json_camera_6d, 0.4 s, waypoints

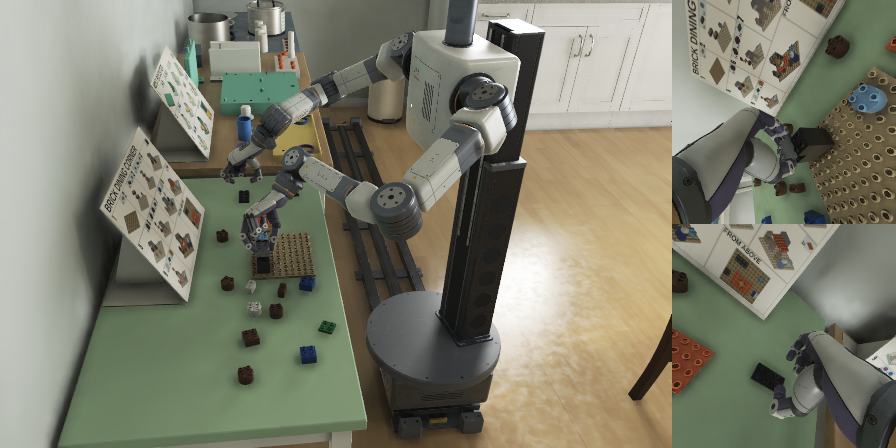R -279 -119 1806, -2 84 54, -99 5 -12, 27, tips 16 18 106, 16 76 108, 6 44 74, -10 41 66, -21 39 59. L -181 55 1484, 6 100 7, 99 -7 16, 26, tips 14 -25 124, 23 -66 125, 6 -66 125, -10 -43 56, -22 -42 51. Base. Camera 918, 3 -84 -53
{"right": {"position": [-0.279, -0.119, 1.806], "rotation": [0.123, 0.537, -0.835, -0.992, 0.047, -0.116], "gripper": 0.027, "thumb": [0.016, 0.018, 0.106], "index": [0.016, 0.076, 0.108], "middle": [0.006, 0.044, 0.074], "ring": [-0.010, 0.041, 0.066], "little": [-0.021, 0.039, 0.059]}, "left": {"position": [-0.181, 0.055, 1.484], "rotation": [-0.161, -0.056, 0.985, 0.985, -0.068, 0.157], "gripper": 0.026, "thumb": [0.014, -0.025, 0.124], "index": [0.023, -0.066, 0.125], "middle": [0.006, -0.066, 0.125], "ring": [-0.010, -0.043, 0.056], "little": [-0.022, -0.042, 0.051]}, "base": [0.000, 0.000, 0.000]}

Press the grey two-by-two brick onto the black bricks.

{"right": {"position": [-0.279, -0.102, 1.815], "rotation": [0.115, 0.531, -0.839, -0.993, 0.039, -0.112], "gripper": 0.027, "thumb": [0.016, 0.018, 0.106], "index": [0.016, 0.076, 0.107], "middle": [0.006, 0.043, 0.074], "ring": [-0.010, 0.040, 0.065], "little": [-0.021, 0.039, 0.059]}, "left": {"position": [-0.181, 0.057, 1.490], "rotation": [-0.166, 0.088, 0.982, 0.982, -0.078, 0.173], "gripper": 0.011, "thumb": [0.019, -0.049, 0.117], "index": [0.022, -0.054, 0.122], "middle": [0.005, -0.055, 0.120], "ring": [-0.010, -0.043, 0.055], "little": [-0.022, -0.042, 0.051]}, "base": [0.000, 0.000, 0.000]}
